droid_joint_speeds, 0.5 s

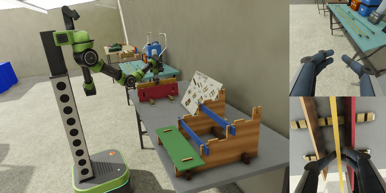R joints -21 45 67 34 -90 127, 676 73 155, 0 0 -100, -15 -99 0, 2, tips 0 -9 144, 12 11 146, -12 11 146. L joints 82 6 137 59 -99 79, 282 648 271, 44 69 -57, 85 -53 0, 19, tips 0 18 146, 12 -18 146, -12 -17 147. Torso joints 518. Base. Camera -17 -1588 692, 30 89 -35, 93 -36 -12

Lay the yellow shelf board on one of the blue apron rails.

[0.00, 0.04, 0.03, 0.00, -0.06, 0.04, 1.00, 0.000, 0.000, 0.000, 0.000, 0.000, 0.000, 0.000, 0.000, 0.000, 0.00, 0.00, 0.00, 0.00, 0.00, 0.00, 0.85, 0.000, 0.000, 0.000, 0.000, 0.000, 0.000, 0.000, 0.000, 0.000, 0.000, 0.000, 0.000, 0.000]
